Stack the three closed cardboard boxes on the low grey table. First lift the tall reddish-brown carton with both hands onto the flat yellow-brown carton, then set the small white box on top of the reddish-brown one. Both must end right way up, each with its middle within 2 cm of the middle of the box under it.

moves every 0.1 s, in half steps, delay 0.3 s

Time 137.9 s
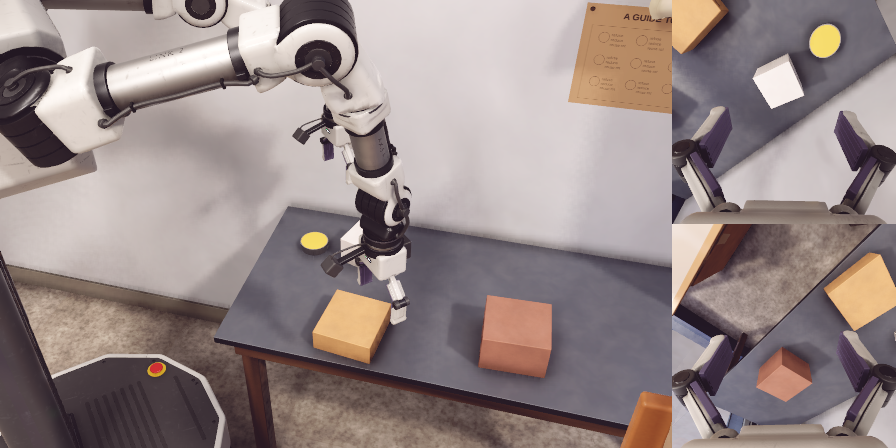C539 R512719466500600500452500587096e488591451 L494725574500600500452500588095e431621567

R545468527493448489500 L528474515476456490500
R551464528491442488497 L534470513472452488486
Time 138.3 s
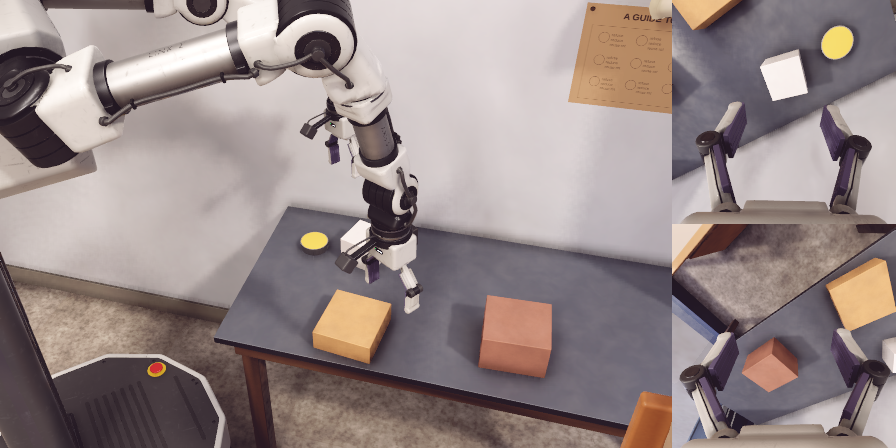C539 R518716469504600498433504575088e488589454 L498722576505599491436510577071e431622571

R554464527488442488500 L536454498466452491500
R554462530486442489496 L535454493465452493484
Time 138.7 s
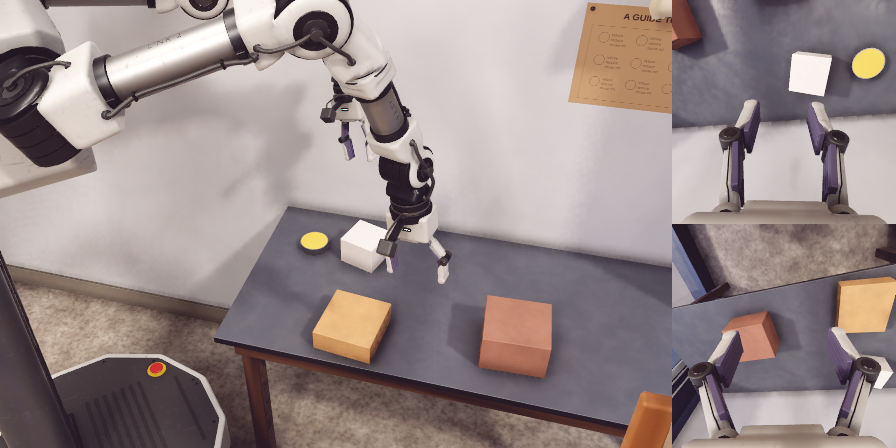C539 R529709475513599495409514540080e486586460 L507715577518595474416529546045e430622577

R556462531484442488500 L528448477460458497500
R556462531481442489496 L525448473458458500494
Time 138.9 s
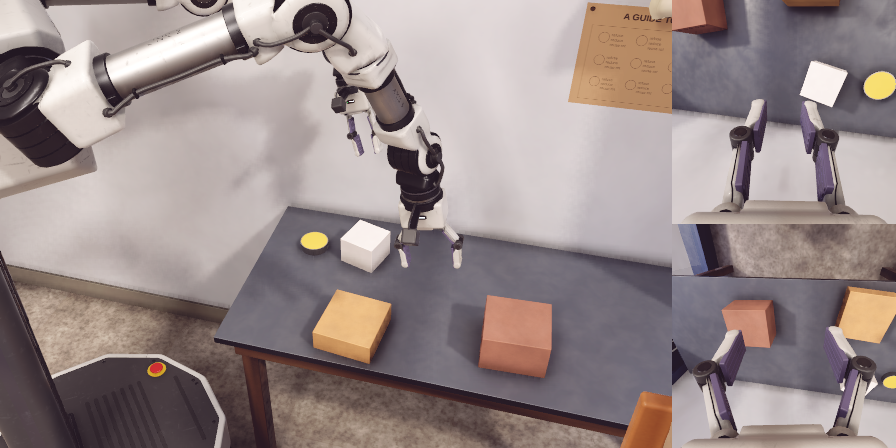C539 R535705478518598493404519519076e485586463 L511710576526591466410535527031e430621579

R556462531479444488500 L521448468457460505500
R558462532478444489500 L516450465456462507500
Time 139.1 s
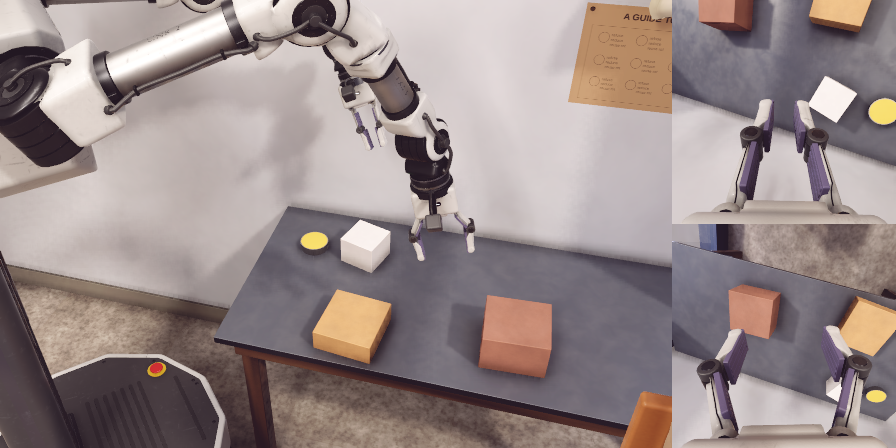C539 R541702481524597492403524498072e485585466 L514705574532585459408538507019e429620580

R558460532477444488500 L511450458455462508500
R556460531477446488500 L506454455456464511500
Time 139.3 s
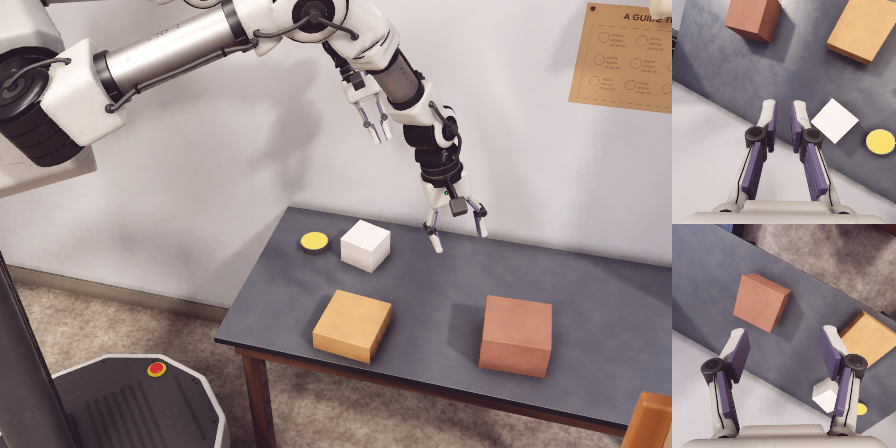C539 R548698484529595491406526476068e484585469 L517700571538579452408537487014e429618581

R558460532475446487500 L500456453459466515500
R559460533474446489497 L493462454459470518500
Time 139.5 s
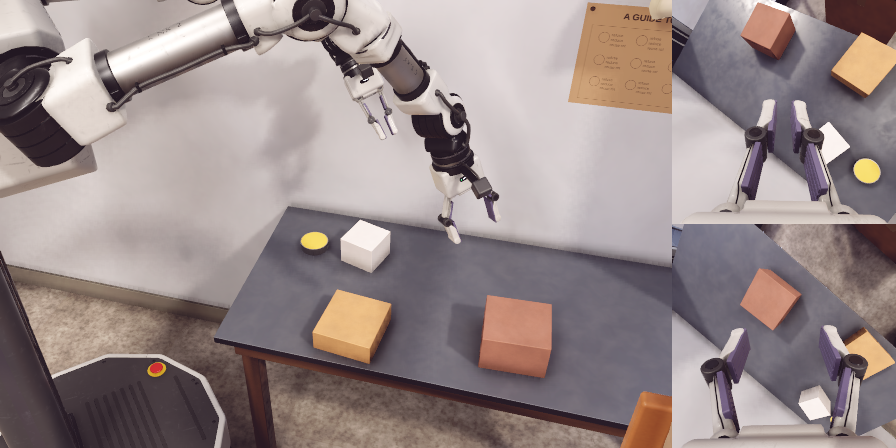C539 R554694488534593489414526456068e484586472 L519695568543572446410531469014e429616580

R561460534472446488500 L491470460467474515500
R561458534470448487500 L491480472477482512500
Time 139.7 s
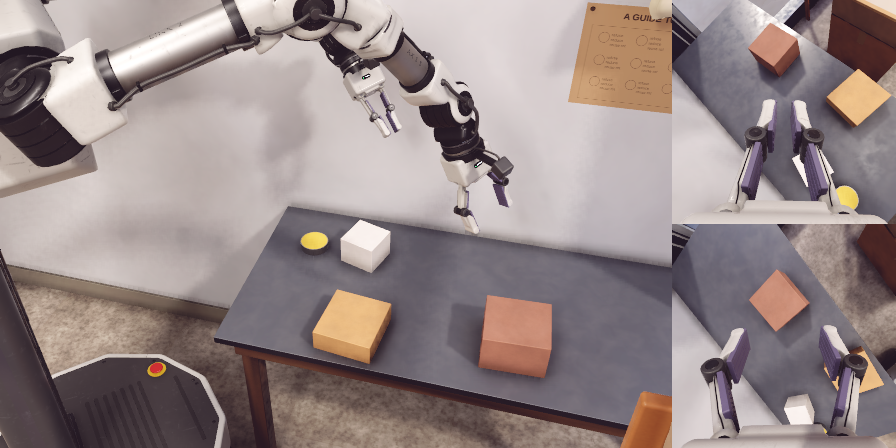C539 R560690491540591489426525438068e484587474 L520691563547566441414521454014e430612579

R559458533470450487500 L493490484487492506500
R556460531472454485500
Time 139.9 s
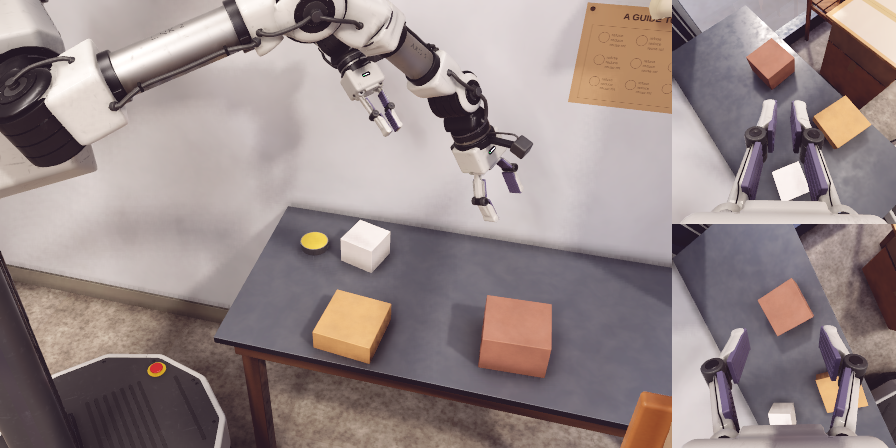C539 R567686494545589488440520422065e483589477 L520687558550560438419508443014e430609577

R545468527475464487500 L496498500
R530476520483474490500 L496496500500500500500
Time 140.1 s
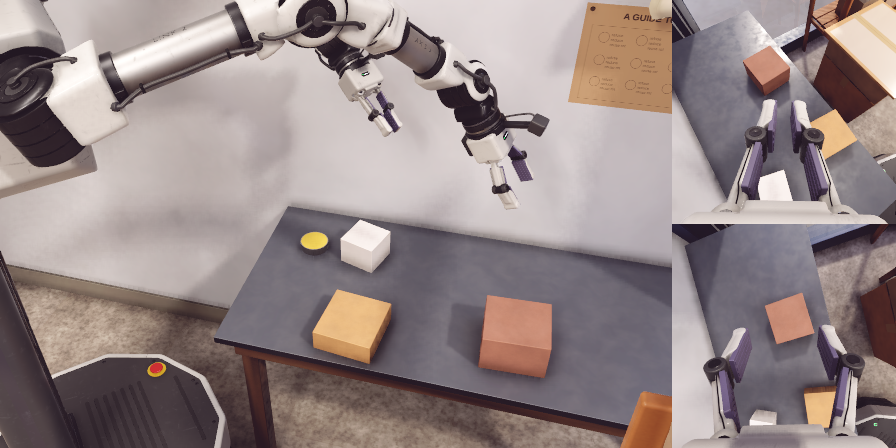C539 R574682498551585488457513411065e484592479 L520686556551558437422501438014e430606575

R513486510490486494500
R503492502496494495500
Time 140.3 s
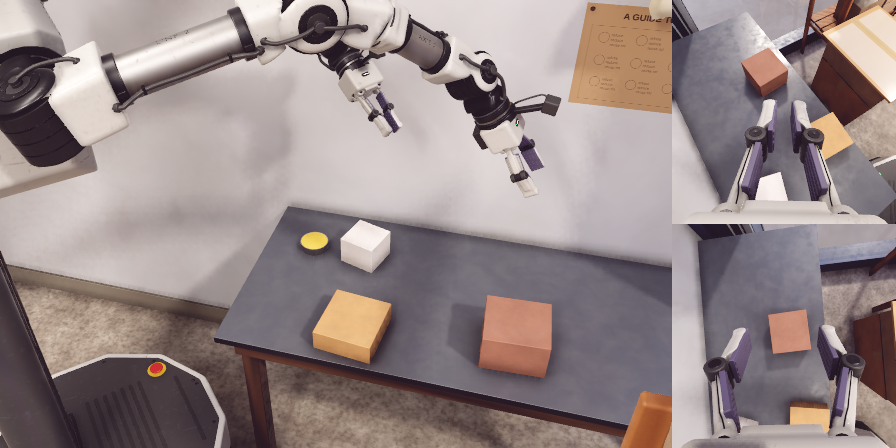C539 R578679500555583488468507405065e484595481 L520686555551557436422500437014e430606575

hold
hold
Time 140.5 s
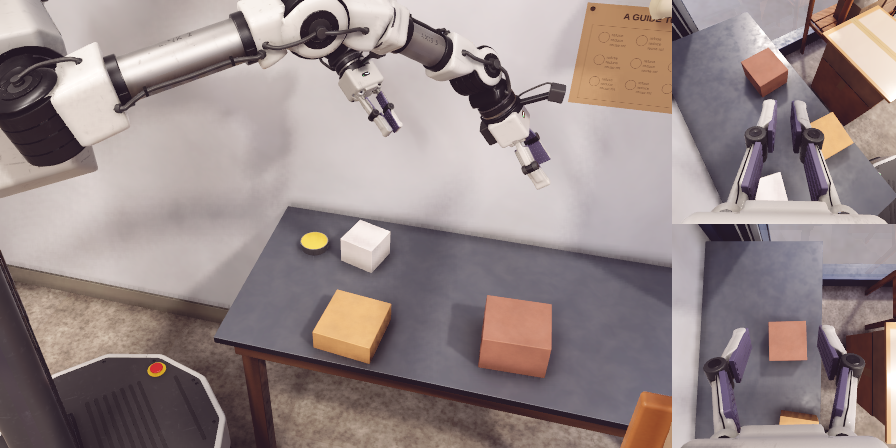C539 R583677503559580488479501402065e484597482 L520685555551558436422500437014e430606575

R494498499
hold
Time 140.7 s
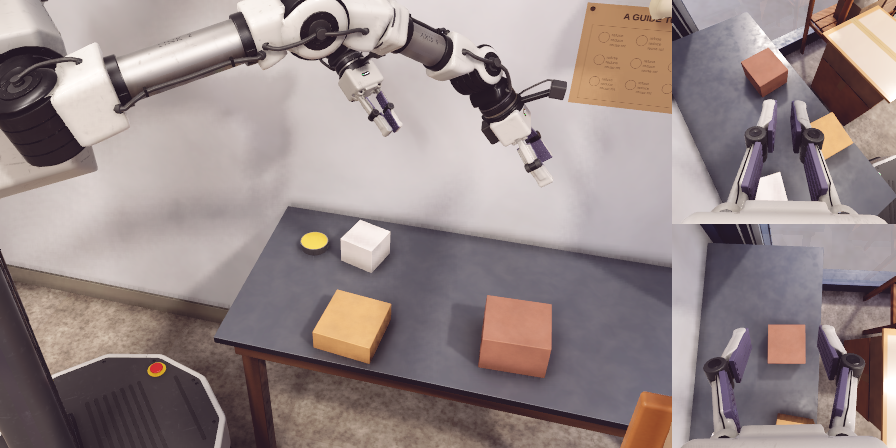C539 R583676503560579488481500402065e484598483 L520685555551558436422500437014e430606575

L495498501
L491496499
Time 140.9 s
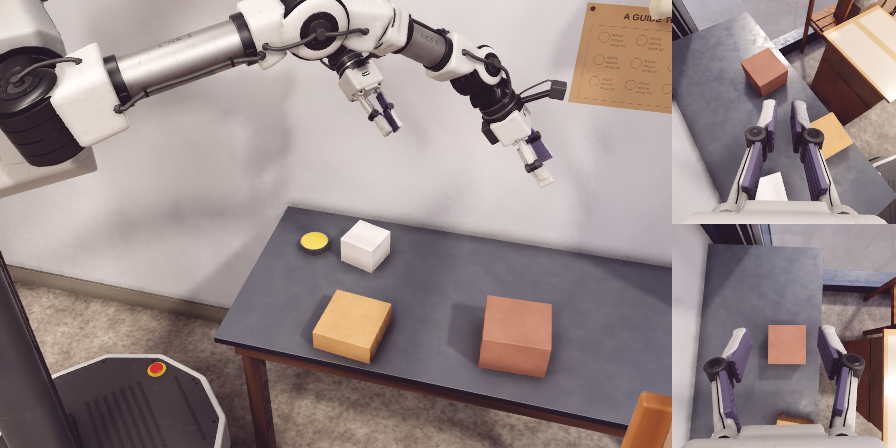C539 R583677503560579488481500402065e484598483 L520685555551558436422500437014e430606575

hold
hold
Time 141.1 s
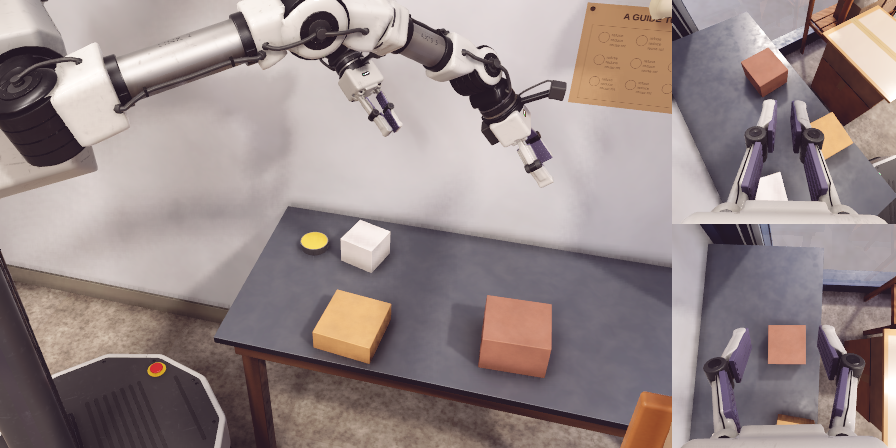C539 R583677503560579488481500402065e484598483 L520685555551558436422500437014e430606575

hold
hold
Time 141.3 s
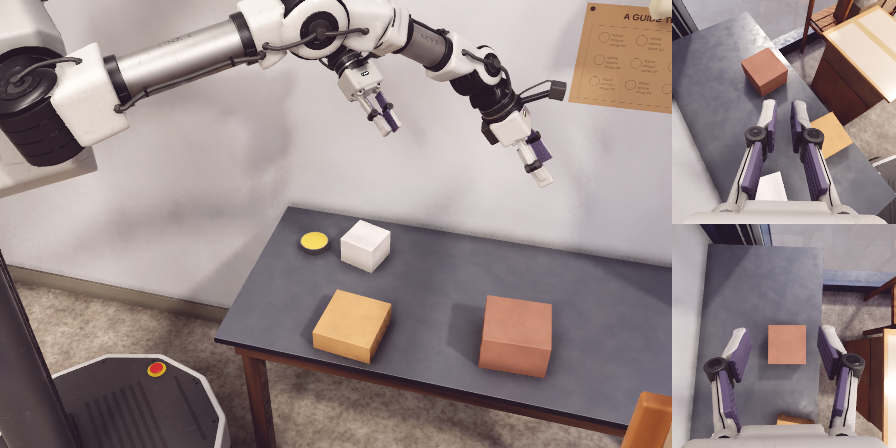C539 R583677503560579488481500402065e484598483 L519685555551558436422500437014e430606575

R496502500 L495504501
R496510500e503530502 L495512501e500526504
R496520500e502538501 L496520500e500536504
R496528500e502546501 L496528500e501542503
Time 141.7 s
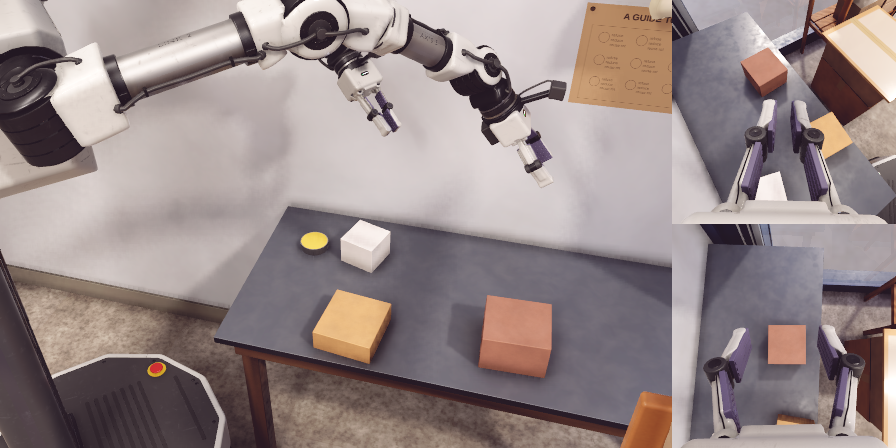C539 R583677503560579488481500402065e484598483 L519685555551558436422500437014e430605575

R496534500500500500500e502552501 L497534501e501550503
R493544500e502558501 L496542500e500558504
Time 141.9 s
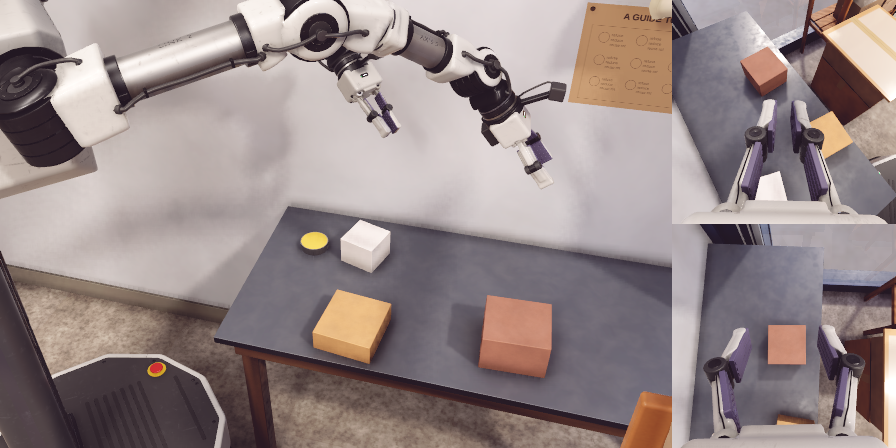C539 R583678503560579488481500402065e484599483 L519687555551558436422500437014e430607575

R493550500e502564504 L496548500e501562505
R496550500e502564504 L496550500e501564505
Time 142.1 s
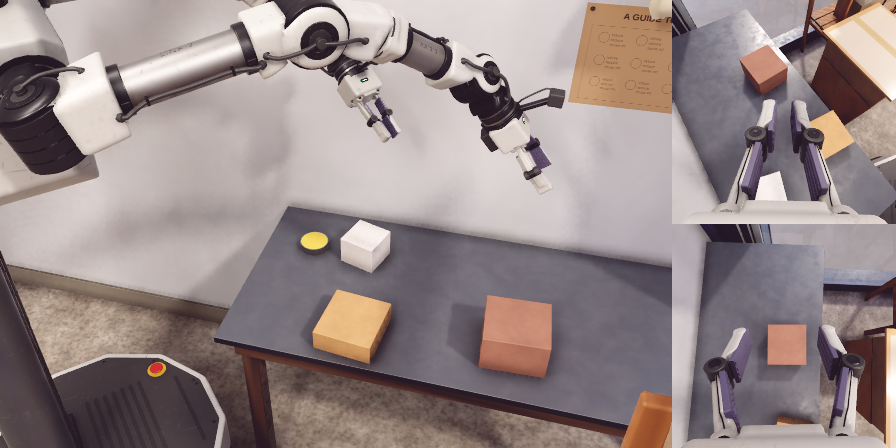C539 R583681503560579488481500402065e484602483 L519690555551558436422500437014e430610575

R496544500e503560502 L496546500e501560505
R496538500e502554501 L495540501e500554504
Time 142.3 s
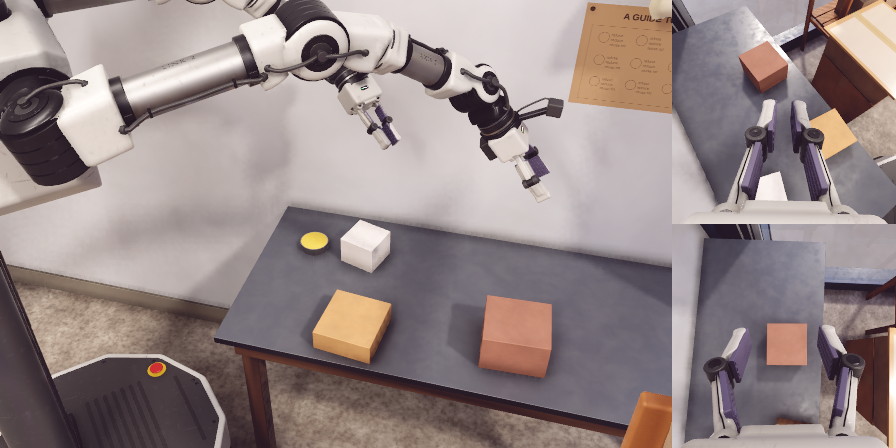C539 R583686503560579488481500402065e484607482 L519694555551558436422500437014e430614575

R496536500e502554501 L495538501e500554504
R496534500e502554501 L496536500e501552503
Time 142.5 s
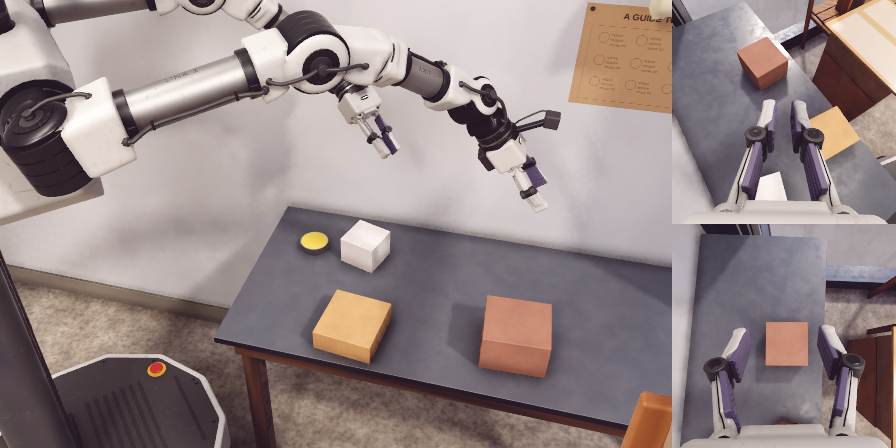C539 R583690503560579488481500402065e484612483 L519699555551558436422500437014e430620575

R496538500e502554501 L496538500e501554503
R494538499e501554503 L496538500e501552503
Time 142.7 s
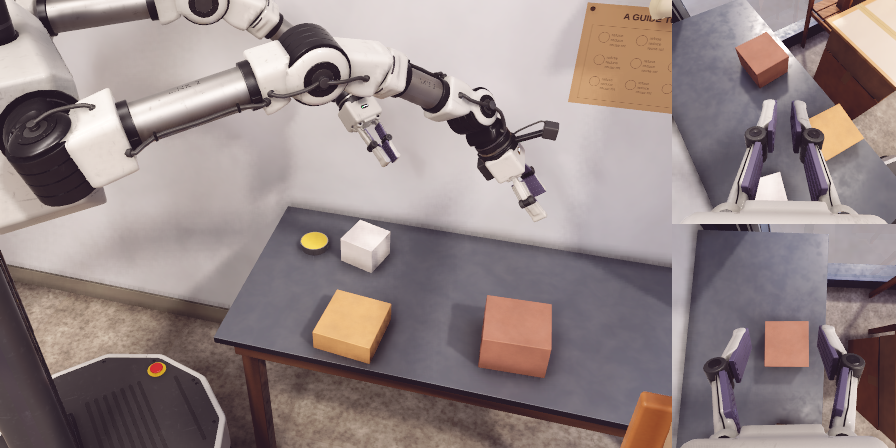C539 R583696503560579488481500402065e484617483 L519705555551558436422500437014e430624575

R494540499e501556503 L497540501e501556503
R496542500e501558503 L497542501e501558503
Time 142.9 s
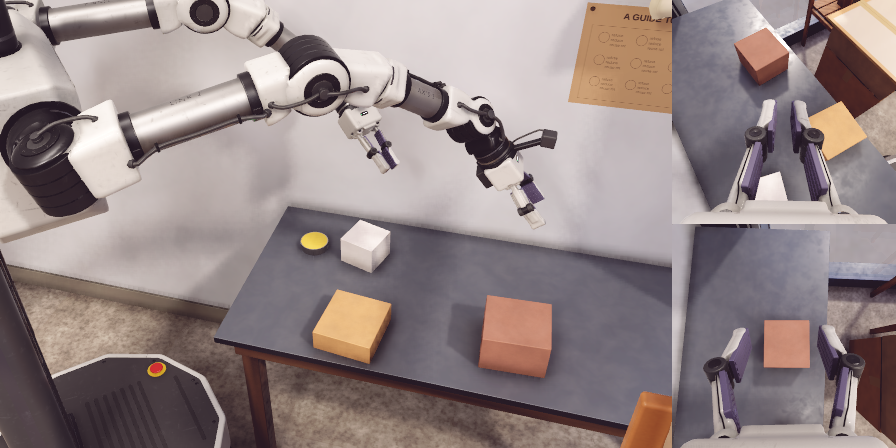C539 R583700503560579488481500402065e484621483 L519709555551558436422500437014e430629575

R496540500e502558504 L496542500e501556503
R496542500e502558504 L496542500e501556503
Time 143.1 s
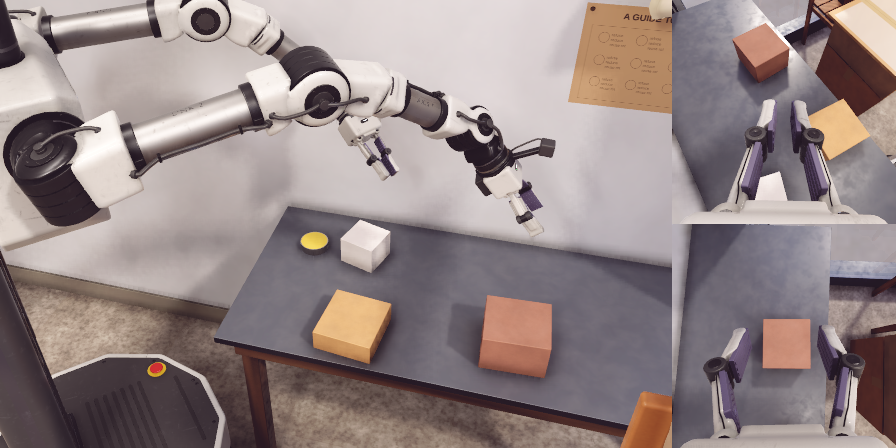C539 R583705503560579488481500402065e484626483 L519713555551558436422500437014e430633575

R495540501e501556503 L496542500e501556503
R495538501e501554503 L496538500e501552503
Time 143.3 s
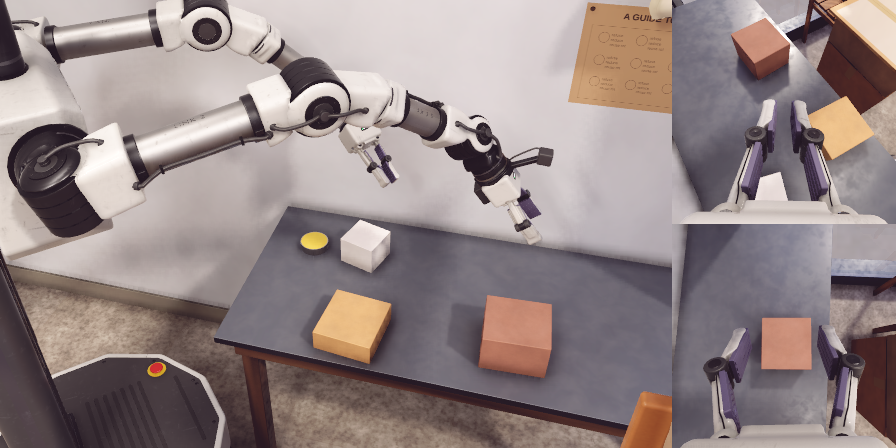C539 R583708503560579488481500402065e484630483 L519717555551558436422500437014e430638575

R496536500e502554501 L496538500e501552503
R496540500e502556501 L496540500e501554503
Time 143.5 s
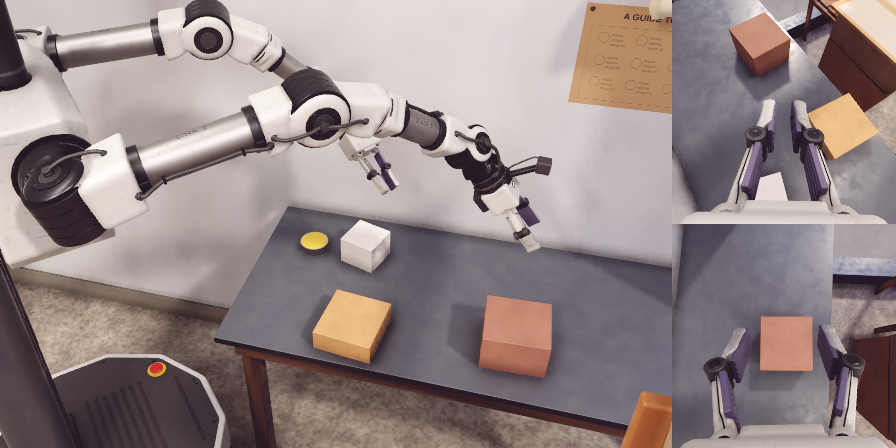C539 R583714503560579488481500402065e484635483 L519723555551558436422500437014e430642575

R496540500e502556501 L496540500e501554503
R496542500e502556501 L497542501e500554504
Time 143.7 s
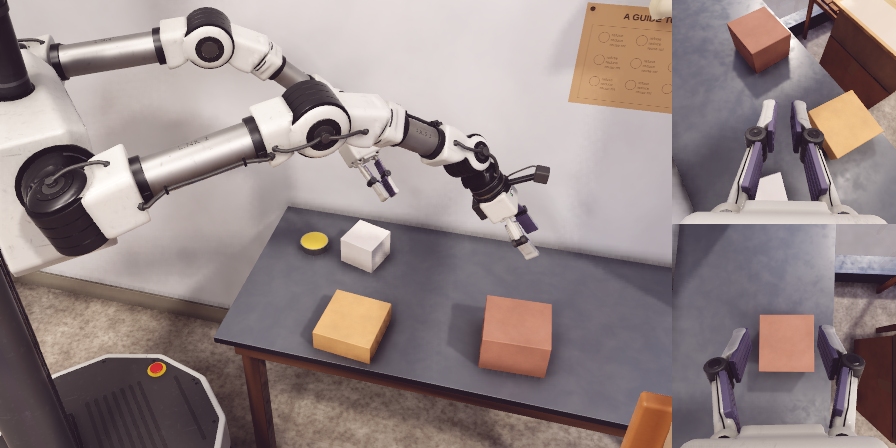C539 R583718503560579488481500402065e484639483 L519727555551558436422500437014e430647575

R496538500e502554501 L497538501e500552504
R496536500e502552501 L496536500e501550503
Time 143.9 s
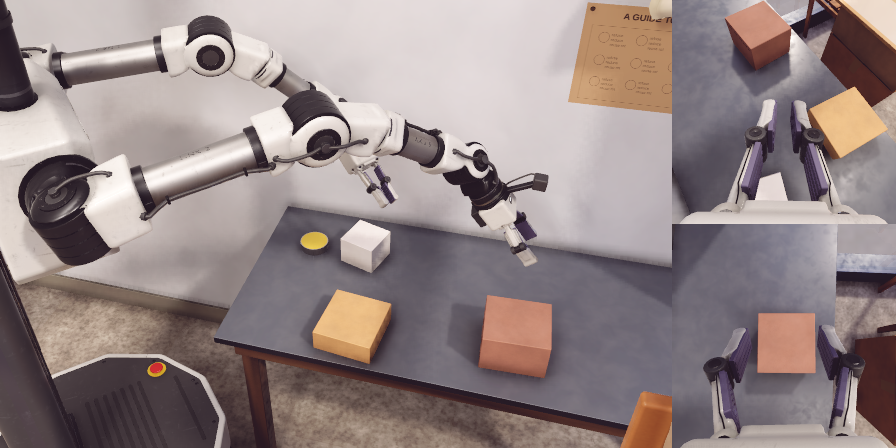C539 R583723503560579488481500402065e484644483 L519731555551558436422500437014e430651575

R496536500e502552501 L496538500e501550503
R496534500e502550501 L496536500e501550503
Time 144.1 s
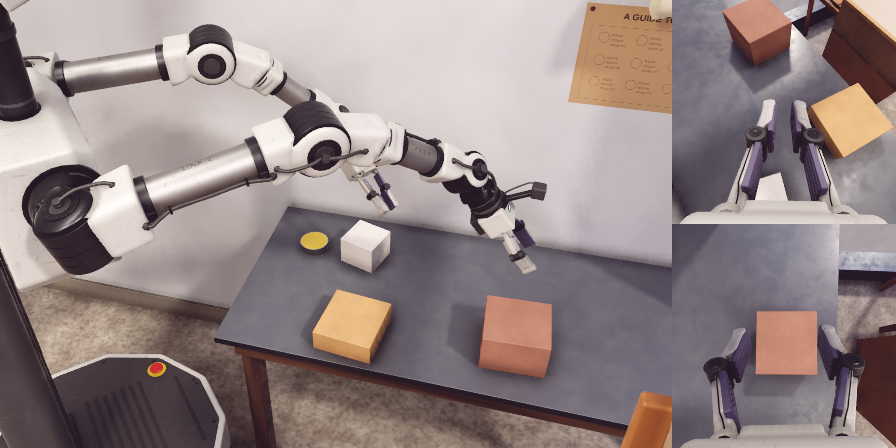C539 R583727503560579488481500402065e484648483 L519736555551558436422500437014e430656575

R496536500e502552501 L497536501e501550503
R496538500e502554501 L497538501e501552503
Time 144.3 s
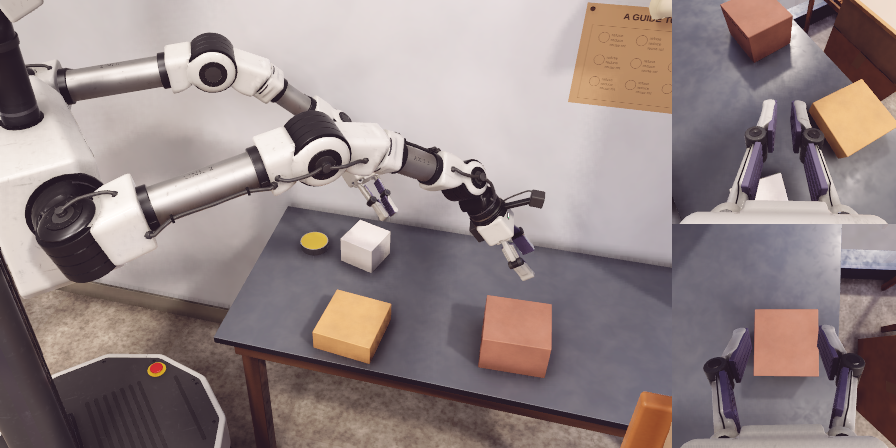C539 R583731503560579488481500402065e484652483 L519740555551558436422500437014e430660575

R496540500e502554501 L497540501e501552503
R496538500e502552501 L496538500e501550503
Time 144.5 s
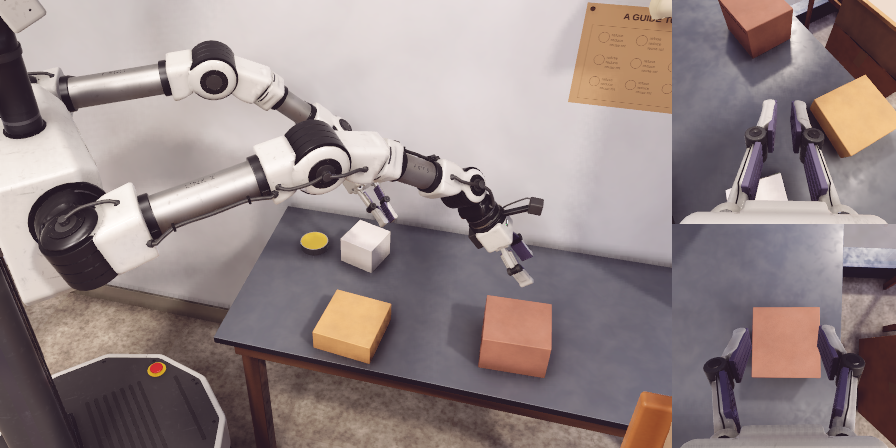C539 R583735503560579488481500402065e484656483 L519744555551558436422500437014e430664575

R496536500e502552501 L496538500e501550503
R496536500e502552501 L496538500e501552503
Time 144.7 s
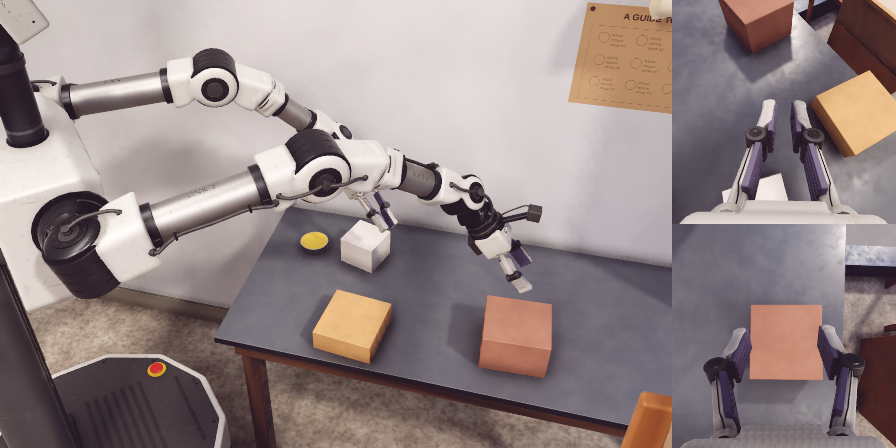C539 R583739503560579488481500402065e484661483 L519747555551558436422500437014e430668575

R496536500e502552501 L497536501e501550503
R496532500e502550501 L497532501e501546503
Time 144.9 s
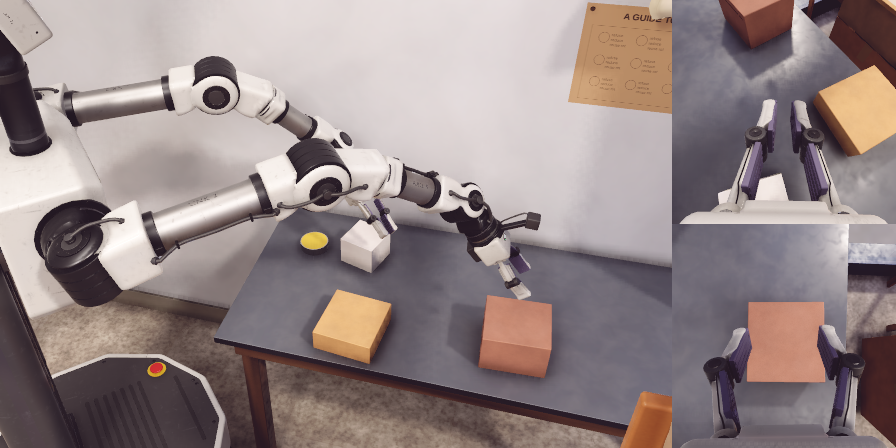C539 R583744503560579488481500402065e484665483 L519753555551558436422500437014e430673575

R496522500e500542500 L497522501e499538502
R496512500 L496514500
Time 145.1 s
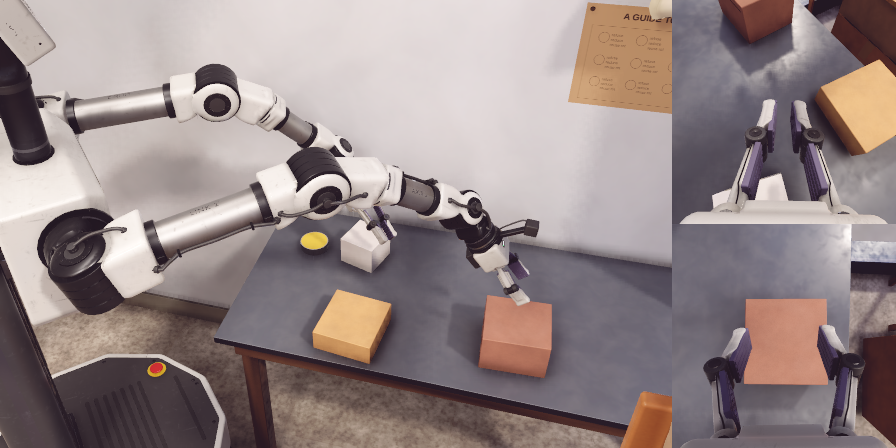C539 R583747503560579488481500402065e484669483 L519756555551558436422500437014e430677575

R496504500
hold
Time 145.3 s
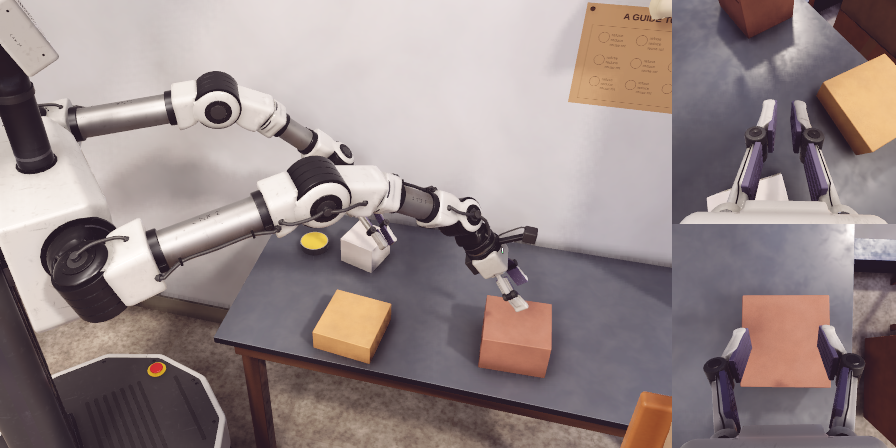C539 R583752503560579488481500402065e484673483 L519760555551558436422500437014e430681575

hold
hold
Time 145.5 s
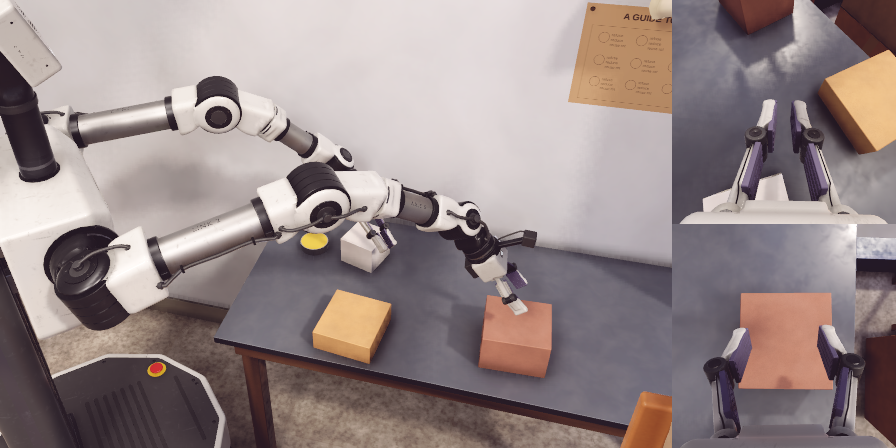C539 R583754503560579488481500402065e484675483 L519762555551558436422500437014e430683575

hold
hold
